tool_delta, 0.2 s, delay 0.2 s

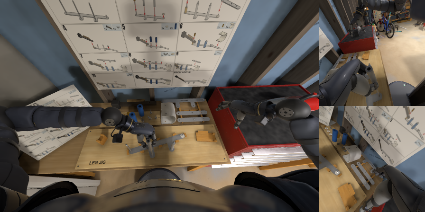R 344 472 276, -9 100 -1, -46 -3 89, 96, tips 15 -12 123, 21 106 124, 4 106 125, -13 107 122, -28 104 102. L -44 510 148, 16 90 -39, -95 3 -32, 4, tips 17 -32 124, 17 -58 125, 7 -45 63, -10 -43 56, -22 -42 51. Base. Camera 721, 0 80 59, 100 0 0

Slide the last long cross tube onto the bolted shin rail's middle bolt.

R500500500t500500500i500500500m500500500r500500500l500500500 L495498507498497499496t502483495i502516493m500500500r500501500l500500500 B500500500
